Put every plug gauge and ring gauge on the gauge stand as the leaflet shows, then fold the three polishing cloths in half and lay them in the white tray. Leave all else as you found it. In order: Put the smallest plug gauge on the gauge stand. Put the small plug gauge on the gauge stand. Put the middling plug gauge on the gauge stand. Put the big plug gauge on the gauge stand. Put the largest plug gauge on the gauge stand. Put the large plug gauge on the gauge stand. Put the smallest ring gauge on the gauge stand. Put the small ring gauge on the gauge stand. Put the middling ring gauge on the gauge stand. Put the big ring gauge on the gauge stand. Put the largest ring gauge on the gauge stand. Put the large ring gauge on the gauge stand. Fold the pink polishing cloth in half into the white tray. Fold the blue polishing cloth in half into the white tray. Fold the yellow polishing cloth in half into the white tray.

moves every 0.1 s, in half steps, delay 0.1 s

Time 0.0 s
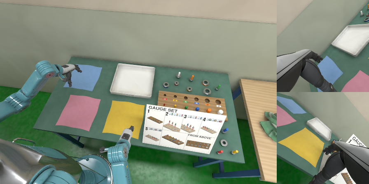C559 R481711302500600500530500595096t515488623i521606624m504606625e485678209 L397686392500600500470500405096t515512623i521394624m504394625e333676343

hold
R500496500 L500494500
R500482500e496490501 L500482500e509488492
R500466500e493476501 L500466500e512474484
R500452500e493466501 L499452498e514462483
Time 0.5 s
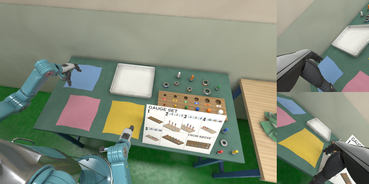C559 R481707302500600500530500595096t515488623i521606624m504606625e484676209 L397682392500600500470500405096t515512623i521394624m504394625e335673341

R499446498e498462504 L500444497e515456487
R500448500e500460503 L500450500e512456489
R501454502e498460501 L501456502e509458489
R500456500e498460501 L498456501e508458491
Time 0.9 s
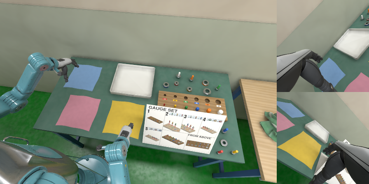C559 R481696302500600500530500595096t515488623i521606624m504606625e484668210 L397671392500600500470500405096t515512623i521394624m504394625e337663339

R500458500e497462500 L500458500e508460491
R500458500e497462500 L500458500e509462489
R500464500e494464500 L500464500e509464486
R500476500e492468497 L500478500e507472483
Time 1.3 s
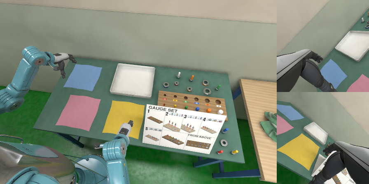C559 R481687302500600500530500595096t515488623i521606624m504606625e483660210 L397662392500600500470500405096t515512623i521394624m504394625e339655336

Re493486498 Le506488489
hold
hold
hold
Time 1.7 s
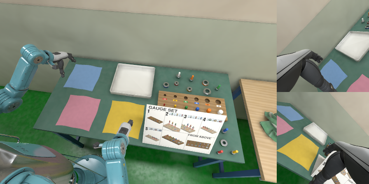C559 R481687302500600500530500595096t515488623i521606624m504606625e482658209 L397661392500600500470500405096t515512623i521394624m504394625e340654335

hold
R499504493500494500500t500504501i500497501m500496500
R497508484500488500500t500509501i500491501m500491500
R496516474500482500500t500510501i500489501m500488500
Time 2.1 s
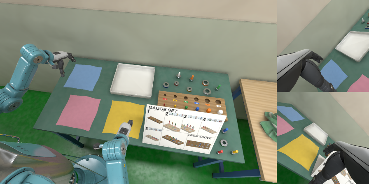C559 R480687301500600500526500597095t515492624i521602625m504602625e482657207 L397661392500600500470500405096t515512623i521394624m504394625e340654335

R495522467500476500500t500513500i500488500m500488500
R493528458500470500500t500512500i500489500m500488500
R490530453500466500500t500512500i500489500m500488500
R491532450500464500500t500513500i500489500m500488500
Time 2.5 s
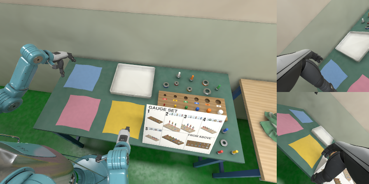C559 R479693292500600500505500600064t515507624i521586626m504587625e479651196 L397661392500600500470500405096t515512623i521394624m504394625e340654335

R491532450500462500500t500512500i500489500m500488500
R491532450500462500500t500503500i500498500m500499500e491460463
R486530448500462500500t501514498i500491499m500495499e475482469
R482528446500462500500t500501500i500496500m500497500e459502472
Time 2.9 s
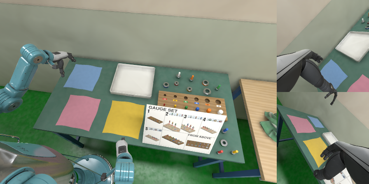C559 R476700281500600500477500597045t515518624i521577625m504579625e475643188 L397661392500600500470500405096t515512623i521394624m504394625e340654335

R478528445500462500500t500503500i500496500m500497500e454512474
R475526444500462500500t501514497i500489498m500493499e452514478
R472524447499462498500t500499500i500501500m500499500e451518484
R471522448499462498500e453518488
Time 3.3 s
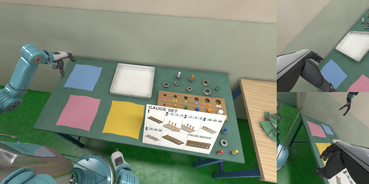C559 R471705270500600501452500587027t516528623i521568624m504572625e465646183 L397661392500600500470500405096t515512623i521394624m504394625e340654335

R468520448500462500500e452518491
R465518448500462500500e451518492
R464516447500462500500e451514492
R461516446497462500500e449514494
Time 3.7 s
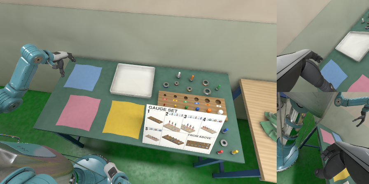C559 R464709259500600501429499571039t515520624i521574625m504574625e454650181 L397661392500600500470500405096t515512623i521394624m504394625e340654335

R458516446497462500500e448514495
R458516446500462500500e445512495
R457514445500462500500e444508496
R460514448498464501500e446506499
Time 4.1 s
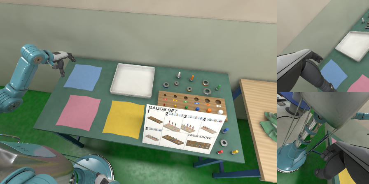C559 R455712247500600501412500548039t515520624i521574625m504574625e442652179 L397661392500600500470500405096t515512623i521394624m504394625e340654335

R462514453498468501500e459498496
R469512461500472500500e478488490
R478508469499478498500
R484504479499486498500
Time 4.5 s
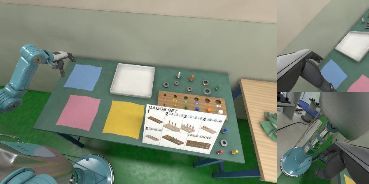C559 R448715238500600501404500529039t515520624i521574625m504574625e436650178 L397661392500600500470500405096t515512623i521394624m504394625e340654335

R491502487500492500500
R493502492498496501500
R496502495498498501500
R499502498500498500500
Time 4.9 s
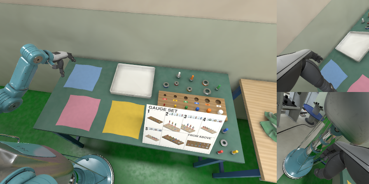C559 R447715236500600500403500525039t515520624i521574625m504574625e435649177 L397661392500600500470500405096t515512623i521394624m504394625e340654335

hold
hold
hold
B499497502
B499492506
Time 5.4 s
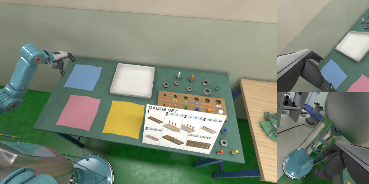C559 R447715236500600500403500524039t515520624i521574625m504574625e436648177 L397661392500600500470500405096t515512623i521394624m504394625e340654335

R502500499 B498486510
B496479513
B495473517
B495468521
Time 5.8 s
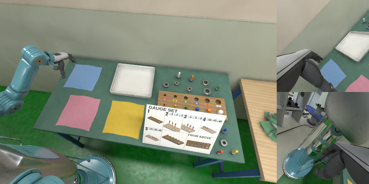C559 R455715235500600500402500520039t515520624i521574625m504574625e447648175 L399661389500600500474500403096t515512623i521394624m504394625e345654329

B494464525
B493459528
B493454531
B493449534
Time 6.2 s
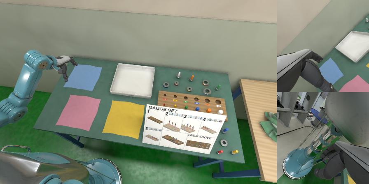C559 R473715234500600500401500512039t515520624i521574625m504574625e470648174 L404661382500600500482500402096t515512623i521394624m504394625e355654319

B492445537
B491442539
B491439541
B491436543
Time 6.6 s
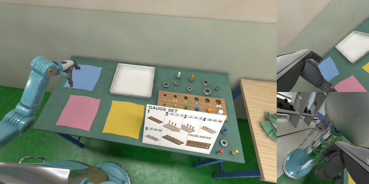C559 R498715235500600500400500500039t515520624i521574625m504574625e502648175 L412661374500600500494500400096t515512623i521394624m504394625e371654305

B491433545
B490431546
B490430547
B490429548
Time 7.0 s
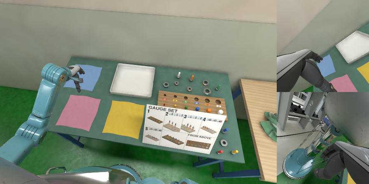C559 R528715240500600500401500486039t515520624i521574625m504574625e540648181 L422661366500600500508500400096t515512623i521394624m504394625e391654291

B490429548
B490429548
B490430547
B490431547
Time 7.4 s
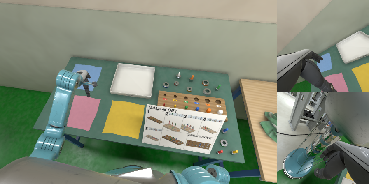C559 R557715250500600500404500471039t515520624i521574625m504574625e578648194 L434661358500600500523500403096t515512623i521394624m504394625e415654280

B491432546
B491434544
B491437542
B491440541
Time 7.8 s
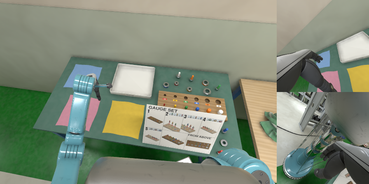C559 R583715264500600500409500458039t515520624i521574625m504574625e611648210 L446661354500600500536500407096t515512623i521394624m504394625e438654274

B491443539
B492447536
B493451533
B493455530
